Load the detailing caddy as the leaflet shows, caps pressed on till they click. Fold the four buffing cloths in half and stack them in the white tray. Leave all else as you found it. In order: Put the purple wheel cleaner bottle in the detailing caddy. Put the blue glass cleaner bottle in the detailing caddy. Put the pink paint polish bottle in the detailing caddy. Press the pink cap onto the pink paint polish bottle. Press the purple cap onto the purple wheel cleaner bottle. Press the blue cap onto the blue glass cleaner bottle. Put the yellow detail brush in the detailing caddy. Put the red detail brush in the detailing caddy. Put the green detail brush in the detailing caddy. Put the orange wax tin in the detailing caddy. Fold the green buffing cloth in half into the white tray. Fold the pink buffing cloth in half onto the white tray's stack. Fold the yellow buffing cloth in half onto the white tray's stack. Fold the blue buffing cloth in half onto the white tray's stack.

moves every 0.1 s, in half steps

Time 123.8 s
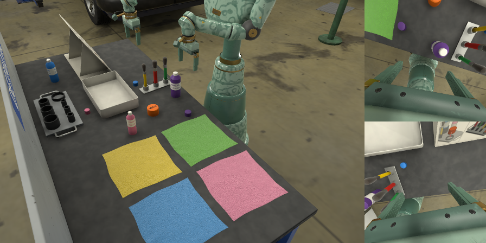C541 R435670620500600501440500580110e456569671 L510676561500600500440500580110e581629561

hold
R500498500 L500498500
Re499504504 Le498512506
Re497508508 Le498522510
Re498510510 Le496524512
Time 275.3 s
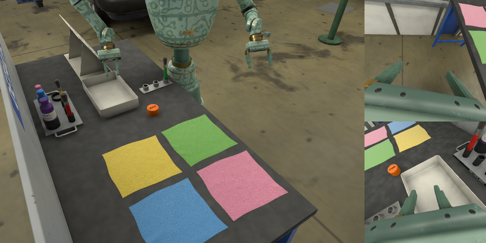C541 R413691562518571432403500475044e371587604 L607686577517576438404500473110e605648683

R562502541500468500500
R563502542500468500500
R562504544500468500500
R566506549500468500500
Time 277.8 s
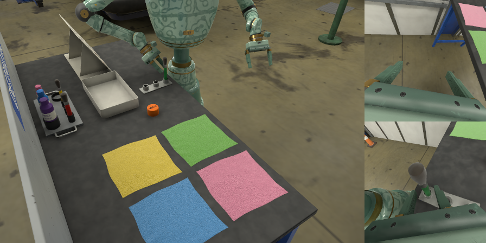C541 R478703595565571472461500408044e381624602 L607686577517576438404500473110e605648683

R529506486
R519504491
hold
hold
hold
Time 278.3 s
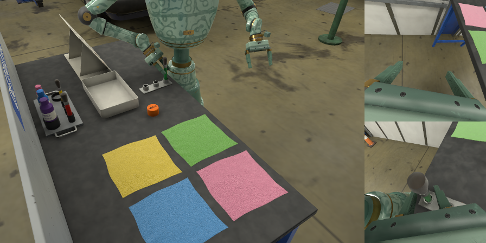C541 R481704594565571472461500408044e384628601 L607686577517576438404500473110e605648683

R499500502500500500496
hold
R500500500500500500496
hold
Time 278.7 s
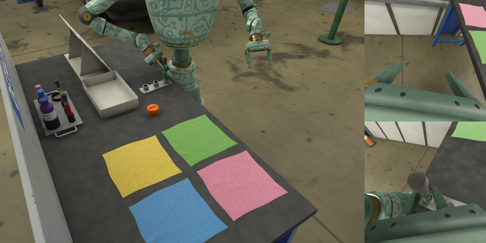C541 R481704594565571472461500408036e384628601 L607686577517576438404500473110e605648683

R500498500500500500496
hold
R500500500500500500496
hold
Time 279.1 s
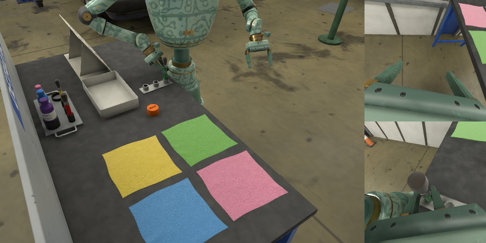C541 R481704594565571472461500408028e384628601 L607686577517576438404500473110e605648683

R500500500500500500496
hold
R500498500500500500496
hold
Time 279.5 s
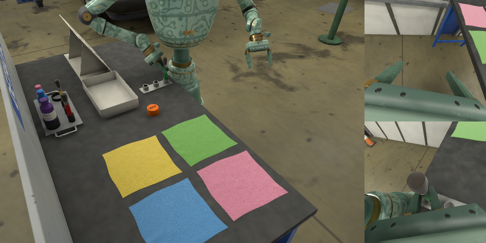C541 R481703594565571472461500408020e384628601 L607686577517576438404500473110e605648683

R500500500500500500496
hold
R500500500500500500496
hold
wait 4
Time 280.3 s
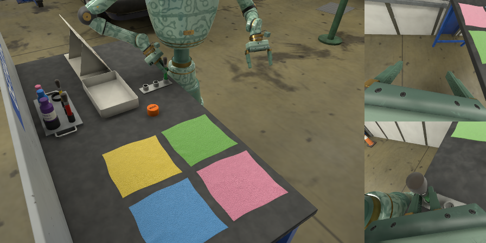C541 R481703594565571472461500408017e384628601 L607686577517576438404500473110e605648683

R500484500
R499468502
R499456502
R498454499
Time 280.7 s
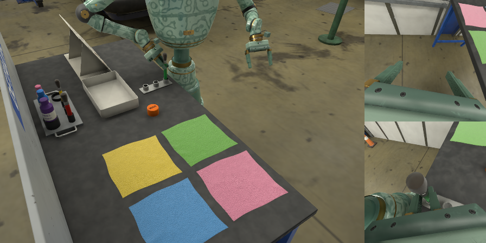C541 R481696594565571472461500408017e382625600 L607686577517576438404500473110e605648683

R483468486500502500500
R465486470500504500500
R446490455500508500500
R430488443500512500500
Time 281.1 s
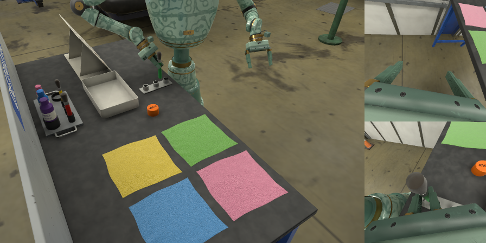C541 R472692586563571469457500410017e377616600 L607686577517576438404500473110e605648683

R422484440501518498500
R422482440498524499500
R421478445498530499500
R422476448500532500500
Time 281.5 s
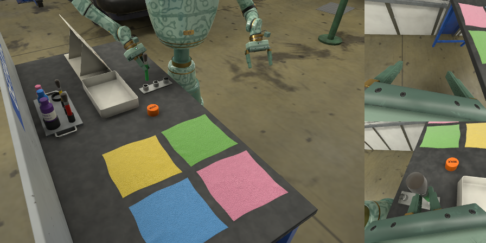C541 R457689575558571460443500418017e372600602 L607686577517576438404500473110e605648683

R425478450500532500500
R430484453500534500500
R435488457498534499500
R440492463498534499500
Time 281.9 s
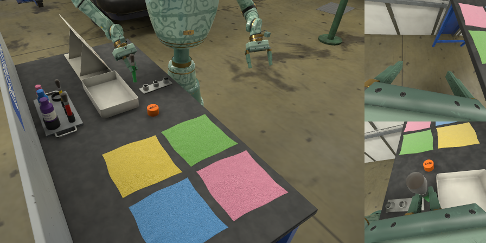C541 R440685563545571445422500437017e371590603 L607686577517576438404500473110e605648683

R444494465500534500500
R445494466500534500500
R449494469500534500500
R449494472500534500500
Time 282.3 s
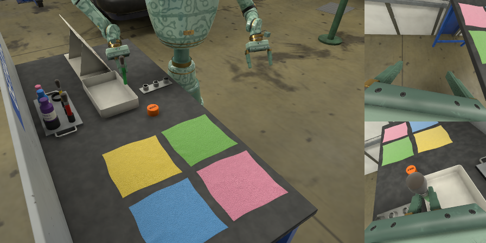C541 R429684557531571437410501456017e371587603 L607686577517576438404500473110e605648683

R451494473500534500500
R454496475500534500500
R454496475500534500500
R456496476500534500500
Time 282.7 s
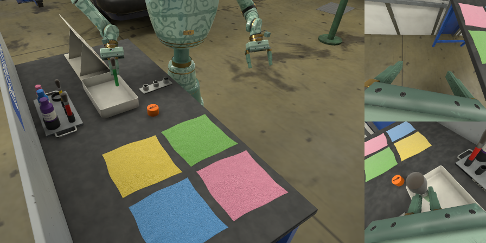C541 R418683550512571431401501483017e371586603 L607686577517576438404500473110e605648683

R456496476499534502500
R456498476499534502500
R456498476500532500500
R456498476500532500500
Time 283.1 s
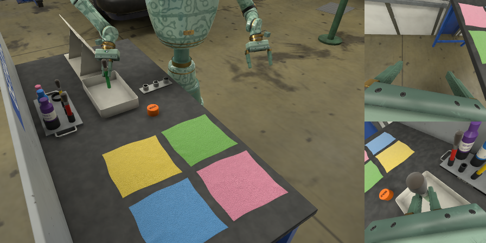C541 R409683546496571429400500505017e371587603 L607686577517576438404500473110e605648683

R454498478500534500500
R454498478500534500500
R454498475500534500500
R454500475500534500500
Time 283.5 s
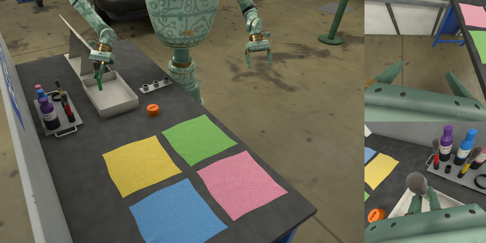C541 R398683540476571433406500534017e371589602 L607686577517576438404500473110e605648683

R456500476500534500500
R454500478500534500500
R456502479500532500500
R457502477500532500500
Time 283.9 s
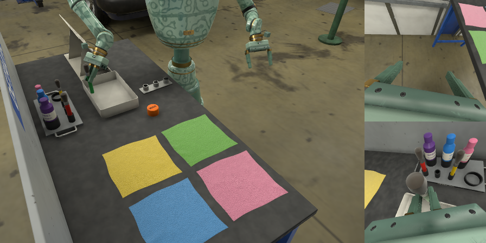C541 R389683535462571440416500554017e372592601 L607686577517576438404500473110e605648683

R456504476500534500500
R454504475500534500500
R454504475500534500500
R450506474500532500500
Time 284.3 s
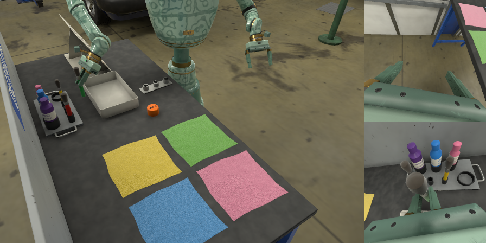C541 R378685529447571454434500575017e373598598 L607686577517576438404500473110e605648683

R445508471500530500500
R441508469500526500500e512520479
R441512466500516500500
R445514466
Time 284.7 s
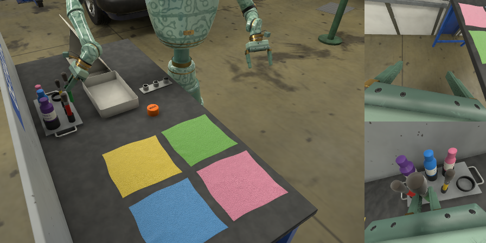C541 R365687522440571463447500585017e376603595 L607686577517576438404500473110e605647683

R458514476
R469508481
R485504490
hold
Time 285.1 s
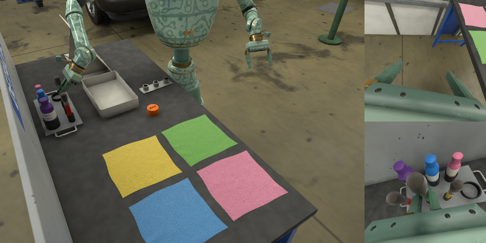C541 R360689518440571462447500585017e377605593 L607686577517576438404500473110e605648683

hold
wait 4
R499500502
R499502502
R499504502
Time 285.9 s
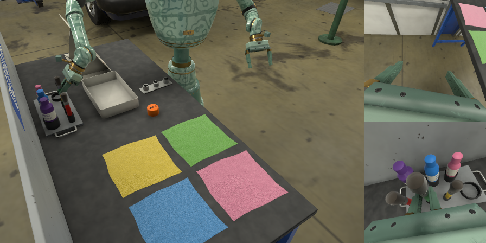C541 R360689518440571462447500585017e377605593 L607686577517576438404500473110e605648683

R499504502
R499504502
R500504500
R500506500
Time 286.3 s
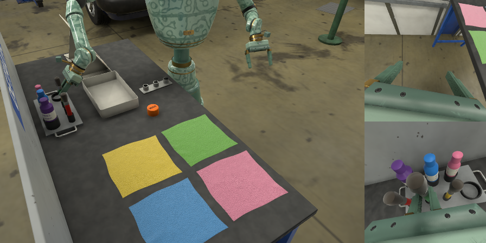C541 R359691518440571462447500585017e377606593 L607686577517576438404500473110e605648683

R500508500
R502510501
R502510501
R500508500
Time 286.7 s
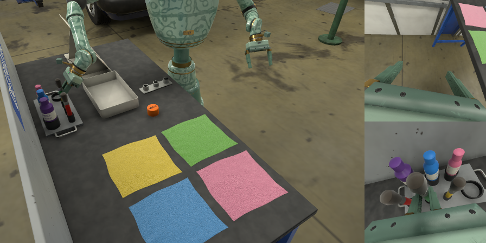C541 R359693518440571462447500585017e378607593 L607686577517576438404500473110e605648683

R500508500
R500508500
R500508500
R500510500
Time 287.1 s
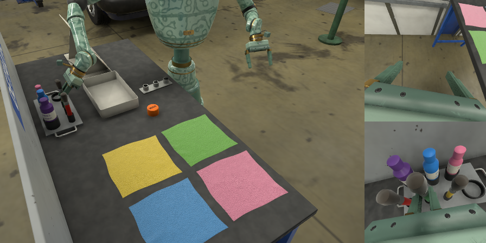C541 R359695518440571462447500585017e378609592 L607686577517576438404500473110e605648683

R502510501
R500508503
R499508502
R500508500
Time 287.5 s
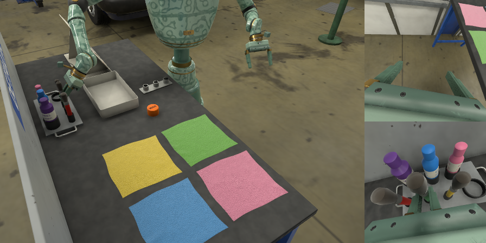C541 R359697518440571462447500585017e379610592 L607686577517576438404500473110e605648683

R500508500
R500508500
R500508500
R502510501
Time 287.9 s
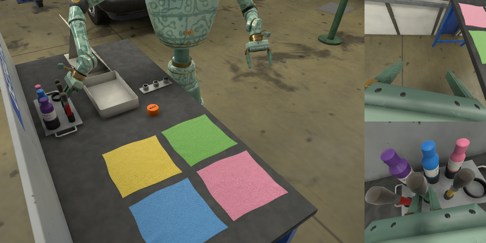C541 R359699518440571462447500585017e380612592 L607686577517576438404500473110e605648683

R500510500
R500508500
R500508500
R502508501
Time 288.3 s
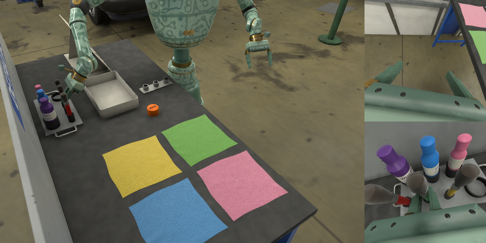C541 R359701518440571462447500585017e380613591 L607686577517576438404500473110e605648683

R500508500
R500508500
R500500500
hold
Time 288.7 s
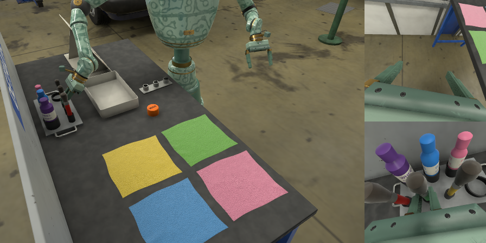C541 R360702518440570462446500584017e381614591 L607686577517576438404500473110e605648683

hold
hold
hold
hold
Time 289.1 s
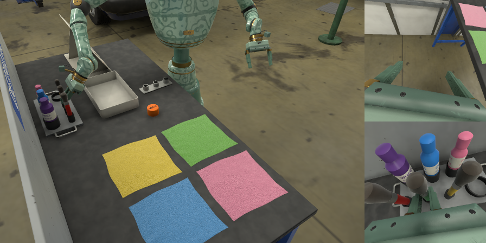C541 R359702518440571462447500585017e381614591 L607686577517576438404500473110e605648683

R499500502500500500519
hold
hold
hold
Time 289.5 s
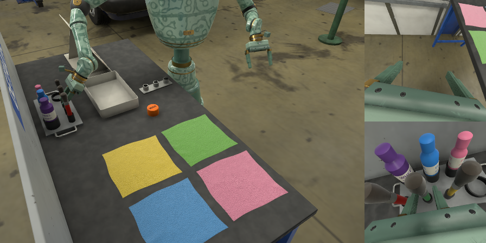C541 R359702518440571462447500584036e381614591 L607686577517576438404500473110e605648683

hold
hold
hold
R516490511
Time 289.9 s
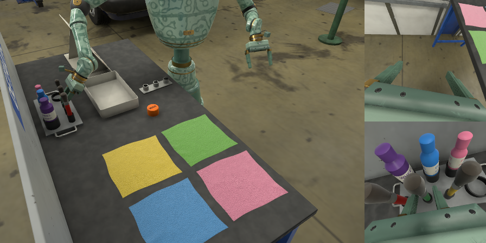C541 R360702519440571462447500585036e381614591 L607686577517576438404500473110e605648683

R536482523
R554476531
R567472533501498498500
R577476530506488495500
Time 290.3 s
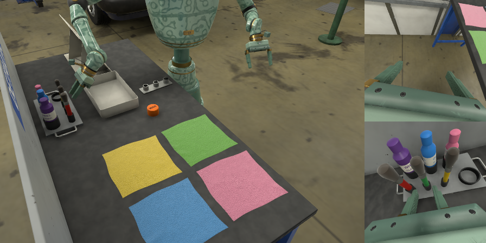C541 R372696525442572461445500583036e378610594 L607686577517576438404500473110e605648683

R578480521510478492500
R580482512511474491500
R581482503511474488540
R583484497511472488540
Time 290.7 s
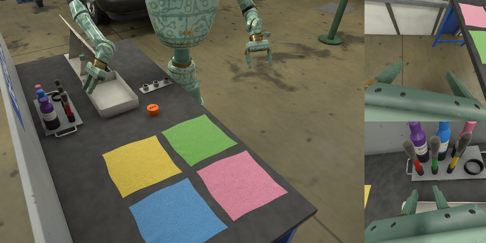C541 R390692527455579458430499571054e376606595 L607686577517576438404500473110e605648683

R583486493512472489540
R585490491512474489517
R586492492511474488500
R584496495511472491500
